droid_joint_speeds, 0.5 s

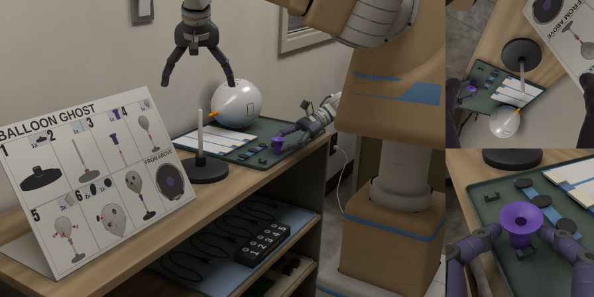R joints 36 51 -83 70 0 33 136, 429 -245 29, 45 79 -42, 87 -49 0, 38, tips 0 -28 146, 0 27 146. L joints 113 32 -99 106 -68 12 23, 431 147 302, 20 -28 -94, 82 58 0, 126, tips 0 75 146, 0 -74 147. Torso joints 537. Base. Camera -241 1013 560, 53 -77 -36, -82 -57 0

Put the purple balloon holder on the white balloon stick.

[0.00, 0.00, 0.00, 0.00, 0.00, 0.00, 0.00, 0.94, 0.000, 0.024, 0.000, 0.000, -0.017, 0.000, 0.00, 0.00, 0.00, 0.00, 0.00, 0.00, 0.00, 0.00, 0.000, 0.000, 0.000, 0.000, 0.000, 0.000, 0.000, 0.000, 0.000, 0.000]
